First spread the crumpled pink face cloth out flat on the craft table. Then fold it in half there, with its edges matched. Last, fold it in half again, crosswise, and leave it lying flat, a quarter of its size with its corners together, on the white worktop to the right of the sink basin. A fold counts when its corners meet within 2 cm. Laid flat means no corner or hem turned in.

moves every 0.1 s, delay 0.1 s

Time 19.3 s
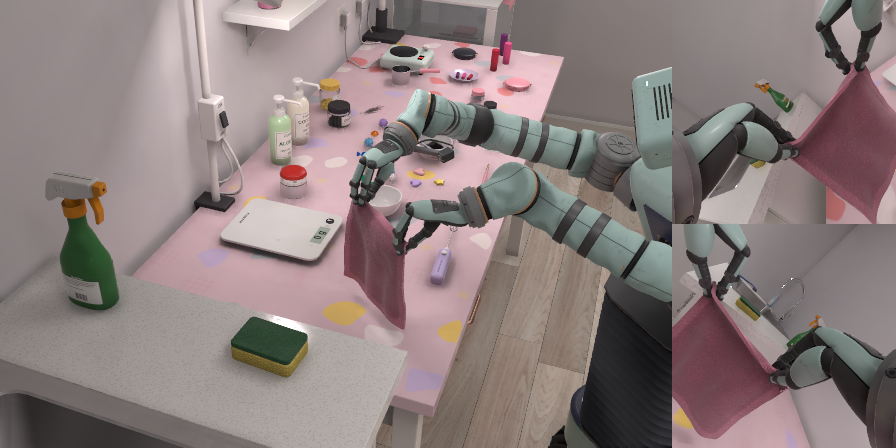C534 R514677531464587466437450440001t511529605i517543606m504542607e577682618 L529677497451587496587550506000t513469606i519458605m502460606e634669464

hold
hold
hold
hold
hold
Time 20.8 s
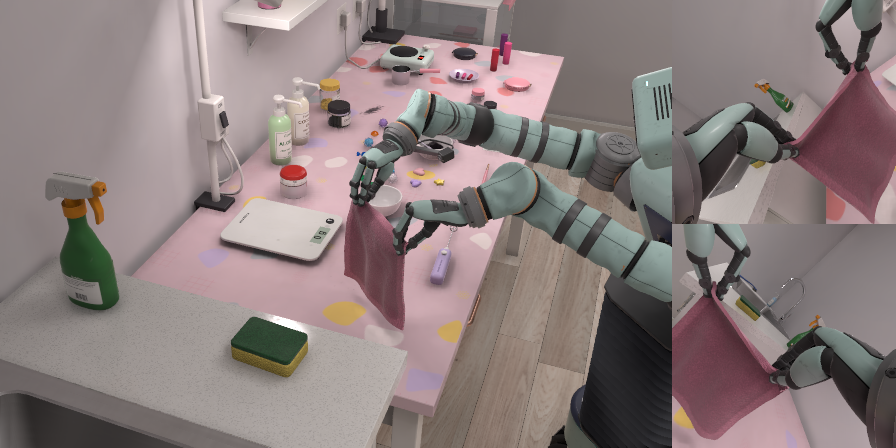C534 R514677531464587466437450440001t511529605i517543606m504542607e577682618 L529677497451587496587550506000t513469606i519458605m502460606e634669464

R486499493498502503500e497502486 L487500493500498506500
R470500486495504505500e495505474 L471501486500496512500
R462502483494505506500e494508466 L463503482499495515500
R460503483495505507500e495508461 L461505482499495517500
R465507485495505507500e497508464 L466508484499495515500
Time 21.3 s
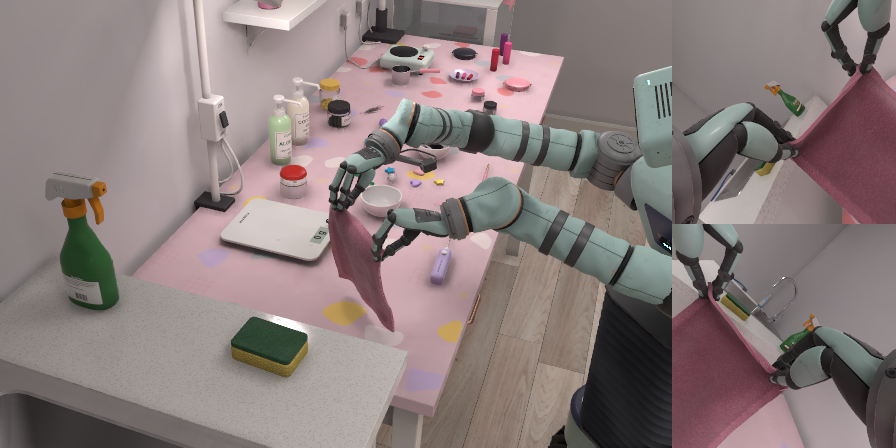C534 R502677526458583463437444446001t511529605i517543606m504542607e576683610 L517677492439579493578561509000t513469606i519458605m502460606e630673469

R474513488496504506500 L476513488499496510500
R496519498499501502500 L497519498500500500500
R518523507502498498500 L518523506500503490500
R532520513505495495500 L533520512500505485500
R538518516506494493500 L540517515501506483500
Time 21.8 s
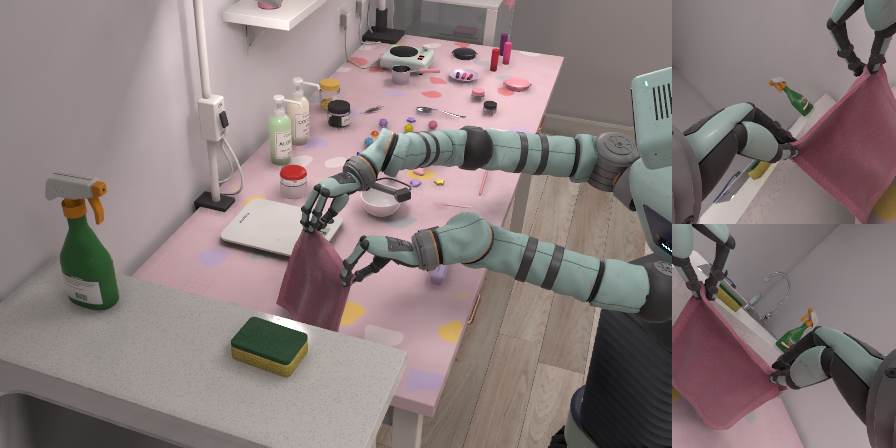C534 R494687522453579461439439450001t511529605i517543606m504543607e575688605 L509687489434575491574566511000t513469606i519458605m502460606e626681474

R539521516507493492500 L540521516501507485500e511499475
R537525515507492492500 L537525515501508487500e512501477
R534528514508492492500 L535528513501507488500
R532529514509493492500 L533530513501507488500
R530531512509493492500 L530531512500507488500
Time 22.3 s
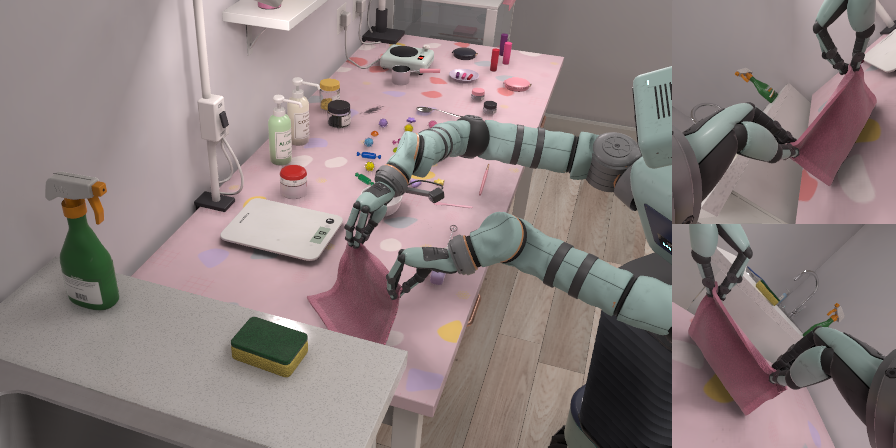C534 R515702532470590468439456434001t512529605i517543606m504542607e578692625 L531702498456590500590544500000t513469606i519458605m502461606e634681457

R527532511508494492500 L527532511500506488500
R524530510507495493500 L524530509500505490500
R521526509506496495500 L522526508499504493500
R518521507504497497500 L519522507500503495500
R514517506503498498500 L515517505500502496500
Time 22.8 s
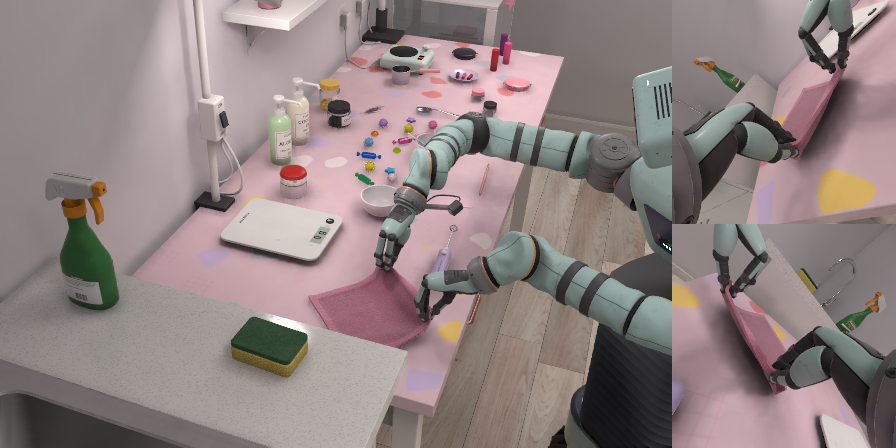C534 R529719538483596478442472424001t512529606i517543606m504542606e580694633 L544719504472596502595528491000t513469606i519458605m503461606e637686452

R508509504502498498500 L509510502
hold
R501498500
hold
Ri500491497m500494497
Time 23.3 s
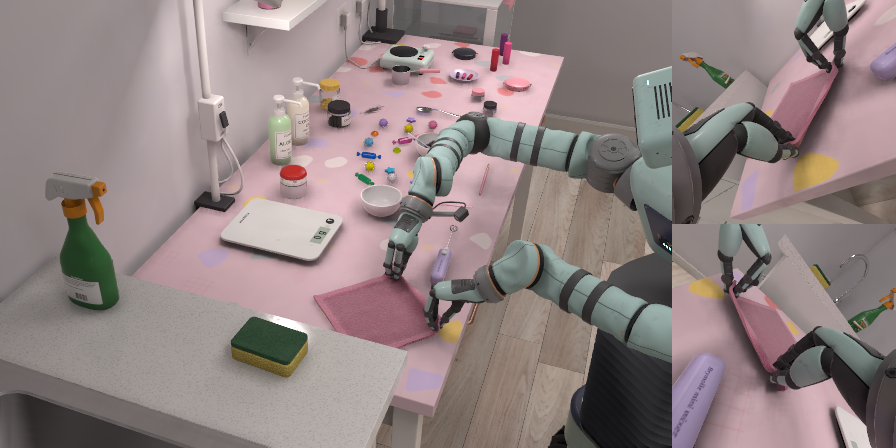C534 R532723539485597479443475422001t512529606i517543606m504542606e581695634 L547723505475597503596526490000t513469605i519458605m503461606e637687452

Rt501509497i501497499m499500499 Lt500491497i499502499m501499499
Rt501498498i501509500m499510499 Lt500504499i499490501m500486501
Rt500490499i500516501m499517499 Lt499512499i500485500m500478501
Rt500488499i500517500m500515499 Lt500513499i499482500m501484500
Rt500491500i500511499m500511500 Li500485499m501490499
Rm500505500 Li500493499
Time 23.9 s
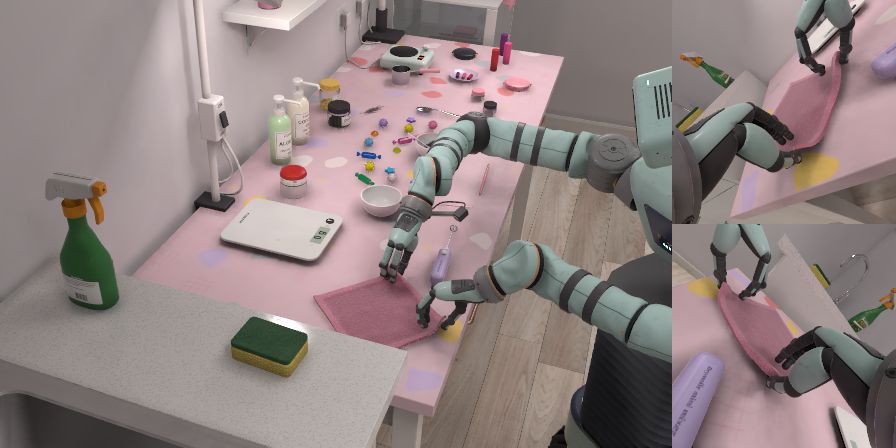C534 R531723539485597479443475422026t512520604i518559606m503558605e581695634 L547723505475597503596525490024t513479605i518443606m503442606e637687452

Rm500502500 Lm500498499
hold
hold
Ri500499500
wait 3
L501498500
hold
L501497500
hold
hold
